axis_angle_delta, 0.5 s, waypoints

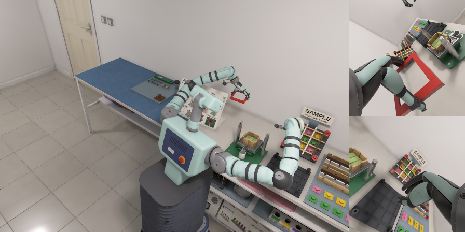R 458 -400 313, 0 0 -100, 100 8 -1, 17, tips 13 24 105, 20 54 105, 5 54 105. L 624 59 311, 16 0 -99, -27 96 -4, 81, tips 12 20 98, 19 -98 98, 4 -98 101. Base. Camera -713 -708 1240, 54 58 -61, 75 -66 3

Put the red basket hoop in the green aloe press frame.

right position: 0.0 0.0 0.0; rotation: 0.92 -0.37 -0.15 0.8; gripper: 1.8; thumb: 0.0 0.0 0.0
left position: -1.9 -9.7 -2.1; rotation: -0.03 -0.96 -0.29 0.2; thumb: -0.1 -0.5 0.2; index: -0.1 0.5 0.3; middle: 0.0 0.6 0.1
base: 0.0 0.0 0.0
